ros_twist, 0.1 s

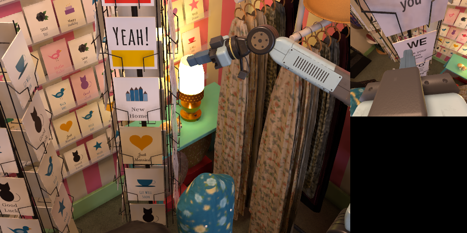R 672 295 1568, 66 62 -42, 68 -74 0, 0. Camera -247 1031 2389, 61 -44 -66, -60 -80 -2

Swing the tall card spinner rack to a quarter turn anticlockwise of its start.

twist: {linear: {x: -0.120, y: 0.145, z: 0.004}, angular: {x: -0.01, y: -0.09, z: -0.59}}
gripper: {position: 0.000}
